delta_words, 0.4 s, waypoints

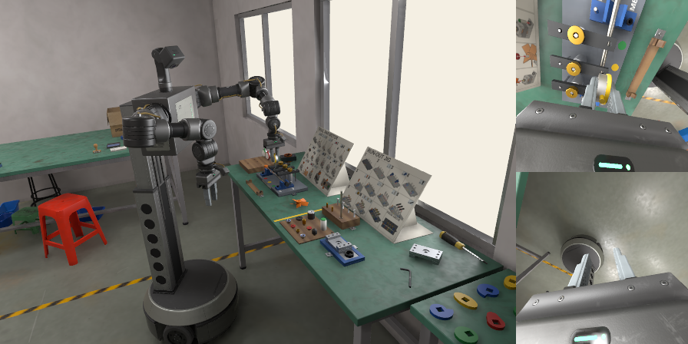R -225 593 1262, 0 100 0, -34 0 -94, 41. L 48 658 1880, 0 100 0, -94 0 -35, 18. Base. Camera 810, -3 36 93, 100 7 0

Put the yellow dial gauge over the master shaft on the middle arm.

R away 1 L away 2 close 18 B500500500
